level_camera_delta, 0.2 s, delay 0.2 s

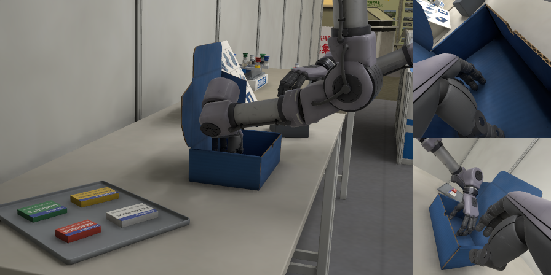R 251 269 1486, -40 87 -30, -69 -50 -52, 31, tips 15 24 125, 23 70 126, 5 69 126, -13 69 122, -33 71 110. L 75 405 1326, -1 100 1, -21 1 -98, 77, tips 17 2 124, 25 -91 126, 5 -90 125, -15 -92 121, -37 -89 109. Base. Camera 1242, 1 24 97, 100 -3 0

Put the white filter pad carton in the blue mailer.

R500501500500500500501t500500500i500500500m500499500r500500500l500500500 L503499496500501500501t498499500i500497500m500495500r500497500l499495498 B500500500
